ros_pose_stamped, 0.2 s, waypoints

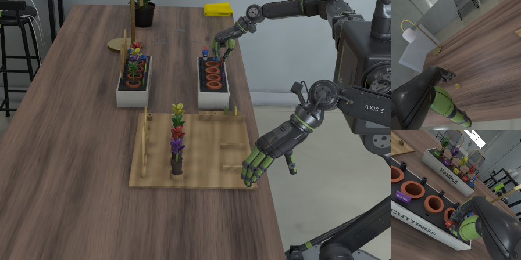R 414 -651 102, 11 -2 -99, 99 0 11, 0, tips 15 38 124, 24 52 125, 7 53 125, -10 43 56, -22 42 51. L 367 421 259, 0 0 -100, -96 -26 0, 96, tips 15 12 123, 21 -106 124, 4 -106 125, -13 -107 122, -28 -104 102. Base. Camera 575 1563 1008, -3 -87 -49, -100 1 3
right_pose: {position: {x: 0.4139, y: -0.6510, z: 0.1015}, orientation: {x: 0.708, y: 0.704, z: 0.033, w: 0.045}}
right_gripper: {position: 0.0000}
right_thumb: {thumb_x: 0.0145, thumb_y: 0.0380, thumb_z: 0.1238}
right_index: {index_x: 0.0236, index_y: 0.0524, index_z: 0.1253}
right_middle: {middle_x: 0.0066, middle_y: 0.0526, middle_z: 0.1252}
right_ring: {ring_x: -0.0105, ring_y: 0.0428, ring_z: 0.0556}
right_little: {little_x: -0.0220, little_y: 0.0418, little_z: 0.0511}
left_pose: {position: {x: 0.3672, y: 0.4206, z: 0.2586}, orientation: {x: -0.795, y: 0.607, z: -0.002, w: 0.002}}
left_gripper: {position: 0.0960}
left_thumb: {thumb_x: 0.0151, thumb_y: 0.0120, thumb_z: 0.1231}
left_index: {index_x: 0.0211, index_y: -0.1057, index_z: 0.1242}
left_middle: {middle_x: 0.0040, middle_y: -0.1062, middle_z: 0.1253}
left_ring: {ring_x: -0.0125, ring_y: -0.1069, ring_z: 0.1215}
left_little: {little_x: -0.0281, little_y: -0.1044, little_z: 0.1022}
base: {forward: 0.0000, left: 0.0000, turn_left: 0.000}

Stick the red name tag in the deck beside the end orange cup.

right_pose: {position: {x: 0.4137, y: -0.6515, z: 0.0966}, orientation: {x: 0.708, y: 0.704, z: 0.033, w: 0.047}}
right_thumb: {thumb_x: 0.0150, thumb_y: 0.0481, thumb_z: 0.1208}
right_index: {index_x: 0.0224, index_y: 0.0476, index_z: 0.1235}
right_middle: {middle_x: 0.0060, middle_y: 0.0470, middle_z: 0.1226}
right_ring: {ring_x: -0.0107, ring_y: 0.0431, ring_z: 0.0552}
right_little: {little_x: -0.0213, little_y: 0.0409, little_z: 0.0520}
left_pose: {position: {x: 0.3669, y: 0.4207, z: 0.2587}, orientation: {x: -0.795, y: 0.607, z: -0.002, w: 0.001}}
base: {forward: -0.0001, left: -0.0001, turn_left: 0.000}
